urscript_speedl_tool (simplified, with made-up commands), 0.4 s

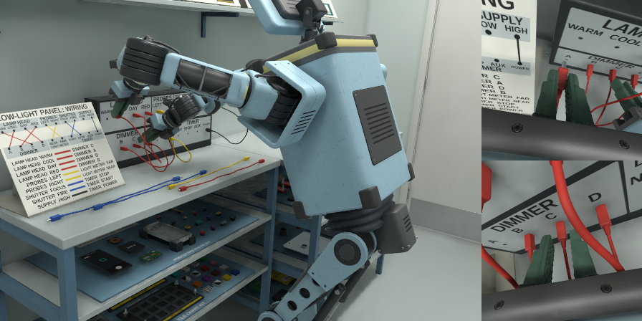R -322 388 1590, -74 62 25, 54 34 77, 21. L -378 270 1454, -49 79 36, 58 -1 81, 11. Base. Camera 1338, 1 27 96, 100 -5 0

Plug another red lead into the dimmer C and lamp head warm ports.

right: speedl(in_tool([0.001, 0.002, -0.155, -0.02, -0.01, 0.02]), a=5)
right: rq_move(207)
left: speedl(in_tool([0.026, 0.046, 0.070, 0.00, 0.00, 0.00]), a=5)
left: rq_move(255)
set_base([0.000, 0.000, 0.000])
